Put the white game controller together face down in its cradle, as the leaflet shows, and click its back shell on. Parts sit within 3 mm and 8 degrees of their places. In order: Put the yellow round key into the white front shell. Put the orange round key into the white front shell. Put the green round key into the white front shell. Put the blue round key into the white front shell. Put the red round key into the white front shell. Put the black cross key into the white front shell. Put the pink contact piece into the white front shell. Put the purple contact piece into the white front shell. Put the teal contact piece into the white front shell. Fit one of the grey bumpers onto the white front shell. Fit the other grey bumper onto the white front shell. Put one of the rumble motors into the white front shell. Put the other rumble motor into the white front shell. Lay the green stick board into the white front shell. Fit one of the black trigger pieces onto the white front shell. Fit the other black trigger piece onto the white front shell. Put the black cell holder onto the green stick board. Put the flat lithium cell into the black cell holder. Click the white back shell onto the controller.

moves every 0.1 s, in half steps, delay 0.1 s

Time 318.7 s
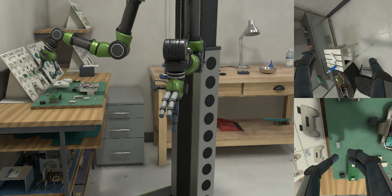C515 R363591698501600500599499514021t500480646i512519647m488518647e464552688 L520590501483581444526559577126t500575645i512426647m488426647e550556598

R486550497
R496552500
R500550500
R502546500
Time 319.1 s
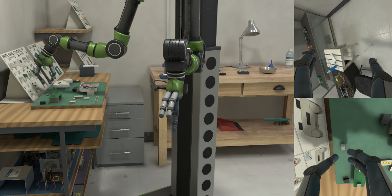C515 R359598698501600500599499515021t500480646i512518647m488519647e461551688 L520590501483581444526559577126t500575645i512426647m488426647e550556598

R502540500
R504536500
R504530500
R502526500
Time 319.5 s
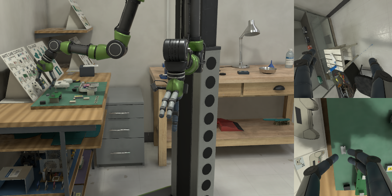C515 R359606698500600500599500515021t500480646i512518647m488519647e462551688 L520590501483581444526559577126t500575645i512426647m488426647e550556598

R502520500
R502514500
hold
hold
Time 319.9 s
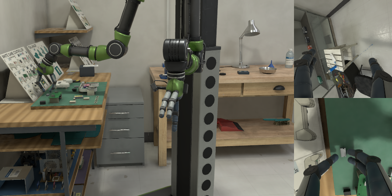C515 R359610698500600500599500515021t500480646i512518647m488519647e462551688 L520590501483581444526559577126t500575645i512426647m488426647e550556598

hold
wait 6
R502504500
R502510498
R502514498
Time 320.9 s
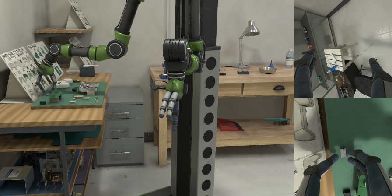C515 R359610698500600500599500515021t500480646i512518647m488519647e462551688 L520590501483581444526559577126t500575645i512426647m488426647e550556598

R502516500
R502516500
R502514500
R502508500
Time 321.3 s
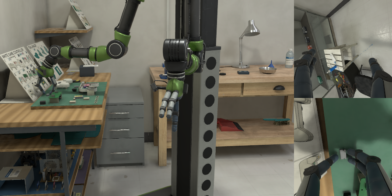C515 R359613698500600500599500515021t500480646i512518647m488519647e462551688 L520590501483581444526559577126t500575645i512426647m488426647e550556598

R502502500500498500500
hold
hold
hold
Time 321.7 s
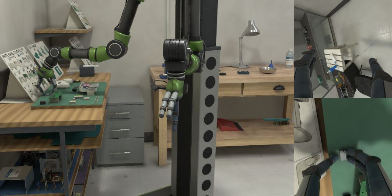C515 R359614698500600500599500515021t500480646i512518647m488519647e462551688 L520590501483581444526559577126t500575645i512426647m488426647e550556598

hold
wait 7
Rt500505500i500495500m500496500
Ri500494500m500495500
Rt500505500i500494500m500495500
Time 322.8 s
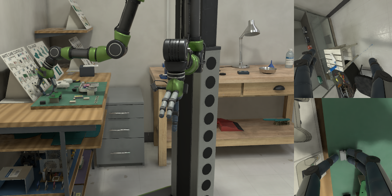C515 R359614698500600500599500516017t500482646i512516647m488517647e462551688 L520590501483581444526559577126t500575645i512426647m488426647e550556598

Rt500506500i500494500m500495500
Rt500501500i500499500m500494500
Rt500504498i500497498m500497498
R502498500t500505497i500496497m500497498
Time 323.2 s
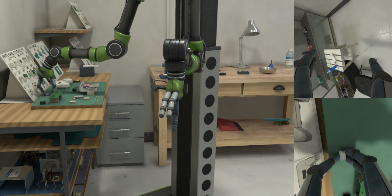C515 R359614698500600500599500516012t500484646i512513648m488513648e462551688 L520590501483581444526559577126t500575645i512426647m488426647e550556598

R502482500i500496498
R506462502500502500500
R524434505502502500500
R548416510504504500500
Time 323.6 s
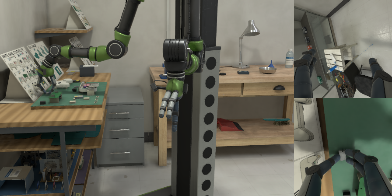C515 R359611698500600500599500515011t500485645i512513646m488514647e462551688 L520590501483581444526559577126t500575645i512426647m488426647e550556598

R587418517508506500500
R621434522510508501500
R647462528512508501500
R655482530512508501500
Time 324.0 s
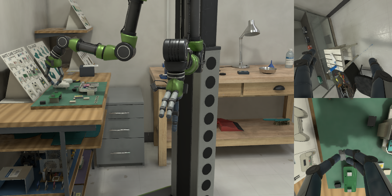C515 R373599701499600504599500512011t500485645i512513646m488514647e473554687 L520590501483581444526559577126t500575645i512426647m488426647e550556599

R653502530510508501500
R639516527508506498500
R601530521506504498500
R559536513
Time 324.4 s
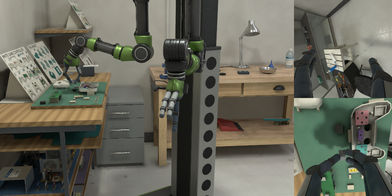C515 R398599706499600510600500508011t500485645i512513646m488514647e496556682 L520590501483581444526559577126t500575645i512426647m488426647e550556598

R526530505
R510518503
hold
hold
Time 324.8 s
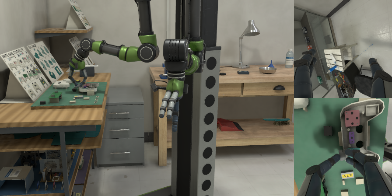C515 R403603707500599511600500507011t500485645i512513646m488514647e504556680 L520590501483581444526559577126t500575645i512426647m488426647e550556598

hold
hold
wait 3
R502500502498506500500
R502502504496512502500
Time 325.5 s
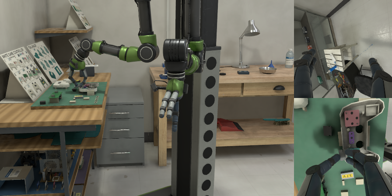C515 R403603707500599511600500507011t500485645i512513646m488514647e504556680 L520590501483581444526559577126t500575645i512426647m488426647e550556598

R504504504
R504504502
R502504500500502500500
R500504500
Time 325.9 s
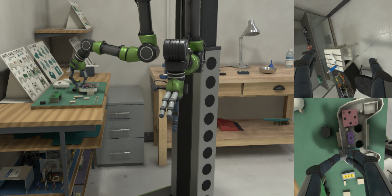C515 R403604707500600509600500502011t500485645i512513646m488514647e504556680 L520590501483581444526559577126t500575645i512426647m488426647e550556598

hold
hold
R502500498
hold
hold
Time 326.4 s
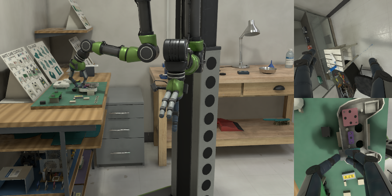C515 R403605707500600509600500502011t500485645i512513646m488514647e504556680 L520590501483581444526559577126t500575645i512426647m488426647e550556598

R502502500
R502504502494500500500
R502504504488500499500
R500502506482500499500
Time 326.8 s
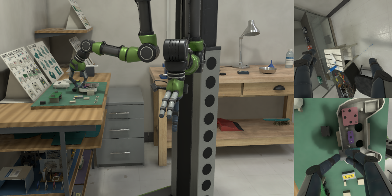C515 R403605707500600509600500502011t500485645i512513646m488514647e504556680 L520590501483581444526559577126t500575645i512426647m488426647e550556598

R500502506482500499500
R500500506486500499500t500504499m500496498
R502500504
hold
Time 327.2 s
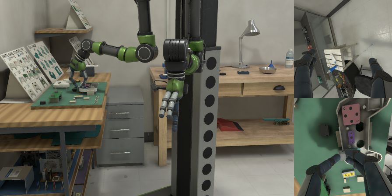C515 R403606707501600499600499502011t500485645i512513646m488514646e501556680 L520590501483581444526559577126t500575645i512426647m488426647e550556598

hold
hold
hold
hold
Rt500502500i500498500m500498500
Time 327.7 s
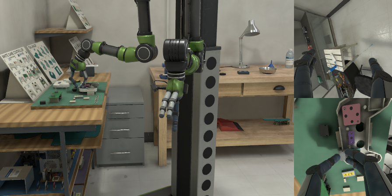C515 R403606707501600498600499502011t500485645i512513646m488513646e501556680 L520590501483581444526559577126t500575645i512426647m488426647e550556598

Rt500501500i500499500m500499500
Rt500499500i500502500m500502500
Rt500498500i500503500m500503500
hold
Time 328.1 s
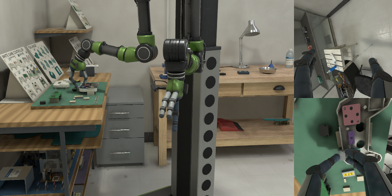C515 R403606707501600498600499502013t500484646i512513647m488514646e501556680 L520590501483581444526559577126t500575645i512426647m488426647e550556598

Ri500502500m500501500
Ri500502500
hold
R502486500
R502464500
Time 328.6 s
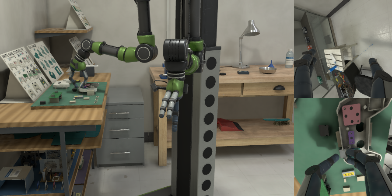C515 R403606707501600498600499502017t500482646i512516647m488516646e501556680 L520590501483581444526559577126t500575645i512426647m488426647e550556598

R502444500m500501500
R502436500
R502446500
R502466500
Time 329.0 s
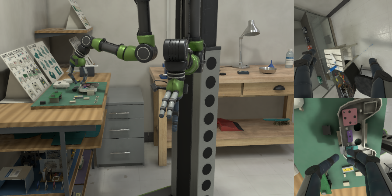C515 R403598707500600498600500502018t500482646i512517647m488517646e501556680 L520590501483581444526559577126t500575645i512426647m488426647e550556598

hold
hold
hold
hold
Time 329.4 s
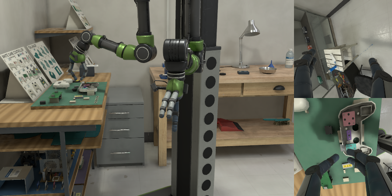C515 R403594707501600498600499502018t500482646i512517647m488517646e500556681 L520590501483581444526559577126t500575645i512426647m488426647e550556598

B499498500
B496491500
B491481500
B487472500
B483463500
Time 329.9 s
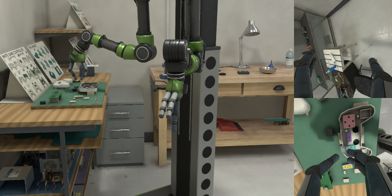C515 R403594710501600499600499502018t500482646i512517647m488517646e499556685 L520591503482581444526558577126t500575645i512426647m488426647e550556603

B479455500
B475449500
B473444500
B472440500
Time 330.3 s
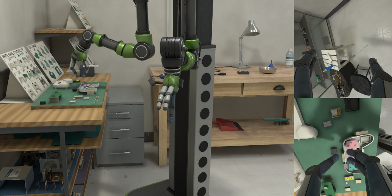C515 R401594731501600498600499502018t500482646i512517647m488517646e498556705 L518590525483581444526559577126t500575645i512426647m488426647e548556623

B471439500
B471439500
R500500502 B471440500
B473442500
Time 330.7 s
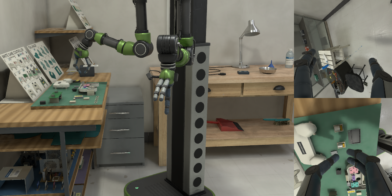C515 R399594760501600498600499502018t500482646i512517647m488517646e496556733 L516590554483581444526559577126t500575645i512426647m488426647e546556651

B475447500
B478453500
B481461500
B485469500
